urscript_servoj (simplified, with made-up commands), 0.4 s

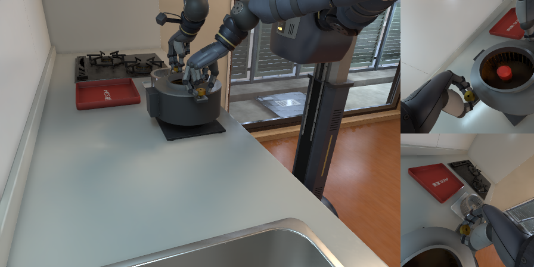R joints 106 -1 -110 79 -85 108 -26, 521 -18 163, 0 0 -100, 17 -99 0, 20, tips 14 29 124, 24 64 125, 6 64 126, -10 43 56, -22 42 51. L joints 125 55 -131 121 66 -49 64, 518 218 162, 0 -1 -100, -98 19 0, 19, tips 14 -29 124, 24 -63 125, 6 -63 124, -10 -43 56, -22 -42 51. Torso joints 696. Base. Camera 785 979 454, -29 -83 -47, -95 32 2
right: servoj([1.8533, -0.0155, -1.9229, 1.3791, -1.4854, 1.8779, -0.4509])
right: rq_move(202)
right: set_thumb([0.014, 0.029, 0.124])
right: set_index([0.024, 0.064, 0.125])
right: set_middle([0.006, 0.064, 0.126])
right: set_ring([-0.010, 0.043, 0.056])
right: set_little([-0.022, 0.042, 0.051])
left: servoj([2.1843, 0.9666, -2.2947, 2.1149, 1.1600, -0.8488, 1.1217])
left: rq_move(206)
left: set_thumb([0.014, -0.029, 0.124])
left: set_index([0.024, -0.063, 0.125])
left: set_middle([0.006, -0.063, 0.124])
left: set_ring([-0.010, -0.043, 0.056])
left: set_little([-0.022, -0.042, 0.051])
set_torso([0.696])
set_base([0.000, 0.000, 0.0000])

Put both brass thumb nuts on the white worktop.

right: servoj([1.9353, 0.1715, -1.9436, 1.7676, -1.8138, 1.5589, -0.9779])
right: rq_move(243)
right: set_thumb([0.014, 0.045, 0.119])
right: set_index([0.023, 0.059, 0.123])
right: set_middle([0.006, 0.055, 0.122])
right: set_little([-0.021, 0.042, 0.051])
left: servoj([2.0309, 0.7417, -2.0941, 2.0696, 1.1643, -1.4652, 1.9768])
left: rq_move(244)
left: set_thumb([0.018, -0.050, 0.117])
left: set_index([0.022, -0.052, 0.121])
left: set_middle([0.006, -0.055, 0.122])
left: set_ring([-0.011, -0.042, 0.056])
left: set_little([-0.021, -0.041, 0.052])
set_torso([0.695])
set_base([0.000, 0.000, -0.0001])
